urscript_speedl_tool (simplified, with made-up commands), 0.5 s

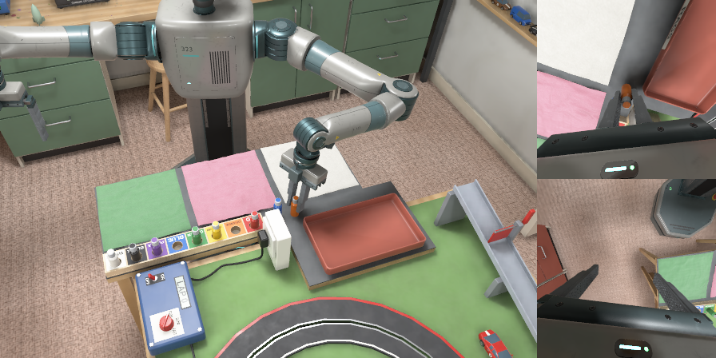R -675 898 950, 0 100 0, 100 0 4, 128. L 93 1079 861, -10 99 -9, 74 1 -67, 24. Camera 1130, 1 75 66, 100 -1 0

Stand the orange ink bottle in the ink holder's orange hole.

right: speedl(in_tool([0.000, 0.000, 0.000, 0.00, 0.00, 0.00]), a=5)
right: rq_move(0)
left: speedl(in_tool([-0.032, -0.009, -0.147, 0.00, 0.00, 0.00]), a=5)
left: rq_move(214)
